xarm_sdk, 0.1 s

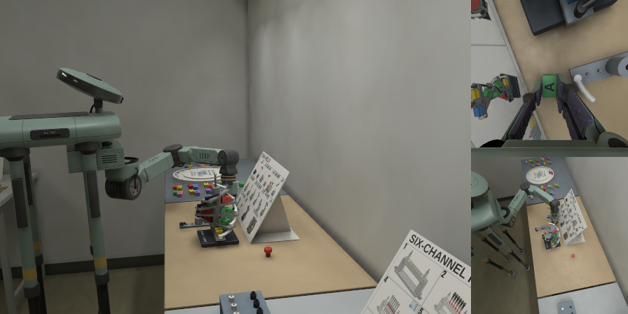R 627 -128 882, -8 -13 -99, -86 50 0, 23. Base. Camera 38 -1697 1478, 36 91 -20, 93 -38 -2
arm.set_servo_cartesian([627.4, -128.4, 882.4, 179.9, -9.0, -120.3])
arm.set_gripper_position(164)
base.move(0.0, 0.0, 0.0)

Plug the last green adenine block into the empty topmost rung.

arm.set_servo_cartesian([627.4, -128.4, 906.4, 179.9, -8.9, -120.3])
arm.set_gripper_position(3)
base.move(-0.1, -0.2, 0.0)
